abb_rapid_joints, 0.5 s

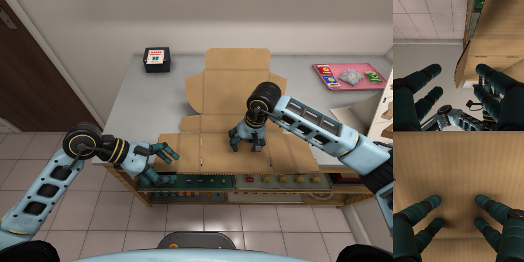R joints 50 42 -61 108 -118 98 146, 437 -163 817, 0 0 -100, 1 100 0, 44, tips 19 -31 131, 19 30 131, -19 31 131, -19 -30 131. L joints -4 39 -12 136 -102 82 44, 316 79 885, 0 -74 -67, 100 0 0, 45, tips 19 31 132, 19 -31 131, -19 -30 131, -19 31 131. Torso joints 652. Base. Head 1 55. Camera 122 2 1342, 58 0 -82, 1 -100 0
T_ROB_R: MoveAbsJ [49.9,42.2,-61.1,107.5,-117.6,97.7,146.3], vmax, fine, tool0;
T_ROB_R: g_MoveTo 44.3;
T_ROB_R: Set_thumb [18.6,-30.8,131.1];
T_ROB_R: Set_index [18.6,29.7,131.0];
T_ROB_R: Set_middle [-18.6,31.0,131.0];
T_ROB_R: Set_ring [-18.6,-30.2,131.0];
T_ROB_L: MoveAbsJ [-4.3,39.1,-11.6,136.5,-102.5,82.1,44.3], vmax, fine, tool0;
T_ROB_L: g_MoveTo 44.8;
T_ROB_L: Set_thumb [18.9,30.5,131.6];
T_ROB_L: Set_index [18.6,-30.5,130.5];
T_ROB_L: Set_middle [-18.6,-30.5,131.0];
T_ROB_L: Set_ring [-18.6,31.0,131.4];
Set_torso [652.4];
Set_base [0.0,0.0,0.0];
Set_head [0.6,54.6];

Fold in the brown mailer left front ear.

T_ROB_R: MoveAbsJ [48.9,42.5,-61.7,107.3,-118.6,96.2,145.9], vmax, fine, tool0;
T_ROB_R: g_MoveTo 55.7;
T_ROB_R: Set_thumb [18.6,-34.4,131.6];
T_ROB_R: Set_index [18.6,37.0,132.3];
T_ROB_R: Set_middle [-18.6,31.8,131.9];
T_ROB_R: Set_ring [-18.6,-30.2,131.2];
T_ROB_L: MoveAbsJ [10.7,32.9,-27.5,125.7,-115.7,86.9,49.1], vmax, fine, tool0;
T_ROB_L: g_MoveTo 45.0;
T_ROB_L: Set_index [18.6,-31.4,130.2];
T_ROB_L: Set_middle [-18.6,-30.2,130.5];
T_ROB_L: Set_ring [-18.6,31.5,131.5];
